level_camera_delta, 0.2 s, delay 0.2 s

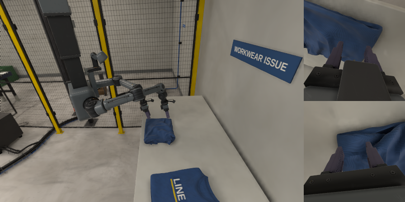R 116 819 1149, 21 96 -16, -1 -16 -99, 54. L -67 820 1150, 31 93 -20, 0 21 98, 54. Base. Camera 1713, -2 49 87, 100 5 0

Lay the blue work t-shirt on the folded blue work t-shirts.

R500529535499500500500 L502528535504500502500 B500500500
